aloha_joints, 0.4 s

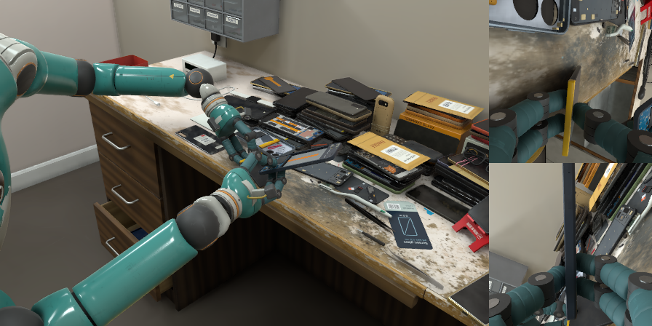R joints 64 -11 -28 69 54 -22 108, 542 325 91, 42 91 -4, 42 -23 -88, 2, tips 0 -10 145, 12 9 146, -12 9 146. L joints 2 64 25 100 -70 51 -56, 481 450 33, 66 -52 -54, 43 -33 84, 0, tips 0 8 145, 12 -8 147, -12 -8 147. Torso joints 374. Camera 614 -433 560, -15 84 -52, 99 17 0
[0.033, 1.110, 0.436, 1.737, -1.215, 0.886, -0.979, 0.00, 0.000, 0.008, 0.145, 0.012, -0.008, 0.147, -0.012, -0.008, 0.147, 1.120, -0.198, -0.488, 1.212, 0.935, -0.392, 1.878, 0.02, 0.000, -0.010, 0.145, 0.012, 0.009, 0.146, -0.012, 0.009, 0.146, 0.374]

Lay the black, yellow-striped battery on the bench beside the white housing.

[0.032, 1.111, 0.435, 1.738, -1.216, 0.885, -0.977, 0.00, 0.000, -0.006, 0.138, 0.012, 0.004, 0.142, -0.012, 0.002, 0.142, 1.105, -0.186, -0.441, 1.160, 1.138, -0.447, 1.935, 0.00, 0.000, 0.012, 0.132, 0.012, -0.011, 0.136, -0.012, -0.008, 0.139, 0.375]
